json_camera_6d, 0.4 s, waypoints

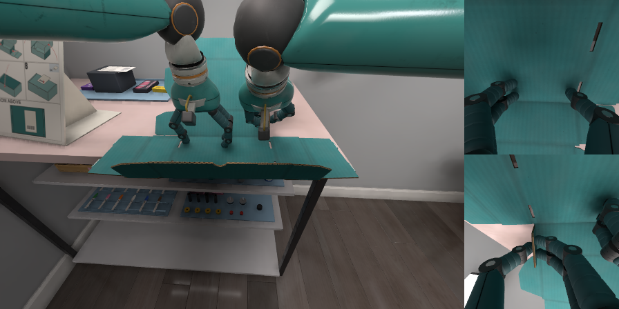R 74 -81 407, 15 19 97, -99 1 16, 0, tips 0 -19 144, 12 -4 145, -12 -4 143. L -63 -37 417, 4 64 77, -100 -2 7, 75, tips 0 47 146, 12 -46 146, -12 -45 146. Base. Head 0 38. Camera 1048, 0 -79 -61
{"right": {"position": [0.074, -0.081, 0.407], "rotation": [-0.021, 0.982, -0.188, -0.988, 0.009, 0.156], "gripper": 0.000, "thumb": [0.000, -0.019, 0.144], "index": [0.012, -0.004, 0.145], "middle": [-0.012, -0.004, 0.143]}, "left": {"position": [-0.063, -0.037, 0.417], "rotation": [-0.056, 0.771, -0.634, -0.998, -0.018, 0.067], "gripper": 0.075, "thumb": [0.000, 0.047, 0.146], "index": [0.012, -0.046, 0.146], "middle": [-0.012, -0.045, 0.146]}, "base": [0.000, 0.000, 0.000], "head": [0.000, 0.664]}

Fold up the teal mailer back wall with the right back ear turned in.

{"right": {"position": [0.073, -0.050, 0.401], "rotation": [-0.129, 0.908, -0.398, -0.986, -0.075, 0.149], "gripper": 0.000, "thumb": [0.000, -0.008, 0.140], "index": [0.012, -0.012, 0.141], "middle": [-0.012, -0.008, 0.142]}, "left": {"position": [-0.063, -0.024, 0.427], "rotation": [-0.052, 0.771, -0.635, -0.999, -0.031, 0.044], "gripper": 0.083, "thumb": [0.000, 0.046, 0.146], "index": [0.012, -0.062, 0.146], "middle": [-0.012, -0.045, 0.146]}, "base": [0.000, 0.000, 0.000], "head": [0.000, 0.664]}
